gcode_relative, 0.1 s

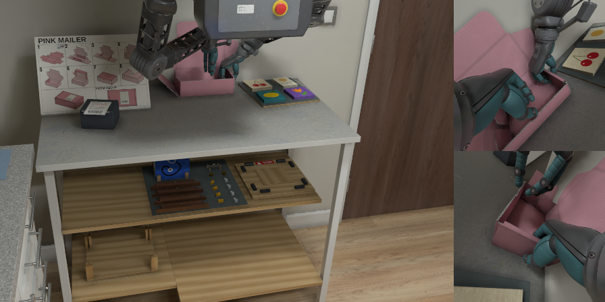R 582 -111 923, 0 0 -100, 16 99 0, 6, tips 16 37 123, 21 56 124, 4 59 124, -13 62 121. L 508 -13 1008, 2 0 -100, -96 28 -2, 15, tips 15 -27 124, 21 -57 125, 4 -57 125, -12 -56 122. Base. Camera -1503 495 1732, 85 -25 -47, -26 -96 4

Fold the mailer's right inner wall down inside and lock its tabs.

T1 G91 G1 X0.0 Y0.0 Z0.0 A0.0 B0.0 C0.0 S0.0
T2 G91 G1 X0.2 Y-3.7 Z1.3 A0.1 B-0.1 C-3.7 S10.4
T2 M100 (index) 0.0 1.5 0.0
T2 M100 (middle) 0.0 1.4 0.0
T2 M100 (ring) 0.0 2.0 0.2
